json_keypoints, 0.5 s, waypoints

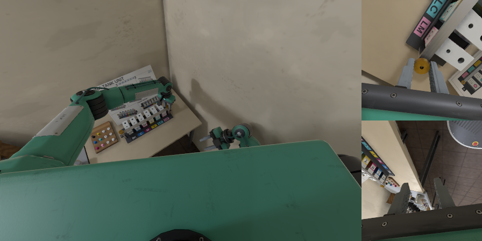R 316 -161 185, 4 67 -74, -82 -40 -41, 44. L 644 30 115, 0 0 -100, 60 80 0, 27. Base. Head -6 61. Camera 120 -8 826, 49 -5 -87, -11 -99 0
{"right": {"points": [310.5, -241.2, 273.7, 341.7, -147.9, 198.0, 289.4, -173.4, 171.8]}, "left": {"points": [644.6, 29.7, 235.1, 658.1, 48.8, 115.1, 630.1, 11.5, 115.0]}, "base": [0.0, 0.0, 0.000], "head": [-0.106, 1.058]}

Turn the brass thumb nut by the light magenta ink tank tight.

{"right": {"points": [310.7, -241.0, 273.8, 341.8, -147.8, 197.9, 289.5, -173.4, 171.8]}, "left": {"points": [643.8, 29.2, 235.7, 649.7, 59.0, 115.8, 637.7, 0.6, 115.5]}, "head": [-0.104, 1.058]}
